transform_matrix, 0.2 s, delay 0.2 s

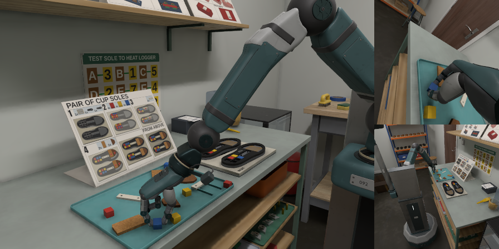R 488 -394 25, -3 -4 -100, 77 -64 0, 7, tips 15 31 124, 16 62 125, 7 45 63. Base. Camera 889 52 422, -73 -64 -25, -66 75 0
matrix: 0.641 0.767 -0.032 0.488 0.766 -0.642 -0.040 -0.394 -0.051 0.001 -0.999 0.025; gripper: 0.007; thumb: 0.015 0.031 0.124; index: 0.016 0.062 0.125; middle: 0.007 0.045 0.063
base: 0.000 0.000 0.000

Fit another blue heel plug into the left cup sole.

matrix: 0.624 0.781 -0.042 0.489 0.779 -0.625 -0.051 -0.394 -0.066 -0.001 -0.998 0.023; gripper: 0.014; thumb: 0.015 0.026 0.124; index: 0.016 0.067 0.125
